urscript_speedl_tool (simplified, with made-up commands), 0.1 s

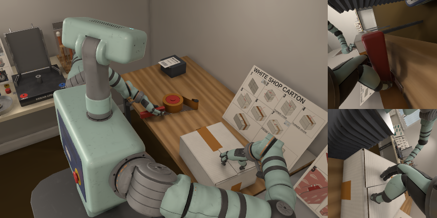R 256 870 725, 8 97 25, -91 -2 41, 50, tips 12 9 104, 18 71 105, 3 72 105. L -18 970 1164, 77 54 33, -39 0 92, 29, tips 13 -18 104, 19 -59 106, 4 -60 105. Base. Camera 997, 0 64 77, 100 0 0

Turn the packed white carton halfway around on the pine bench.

right: speedl(in_tool([0.000, 0.000, 0.000, 0.00, 0.00, 0.00]), a=5)
right: rq_move(88)
right: set_thumb([0.000, 0.000, 0.000])
right: set_index([0.000, 0.000, 0.000])
right: set_middle([0.000, 0.000, 0.000])
left: speedl(in_tool([0.000, 0.000, 0.000, 0.00, 0.00, 0.00]), a=5)
left: rq_move(140)
left: set_thumb([0.008, -0.014, -0.001])
left: set_index([-0.005, 0.013, 0.008])
left: set_middle([0.000, 0.000, 0.000])
set_base([0.000, 0.000, 0.00])
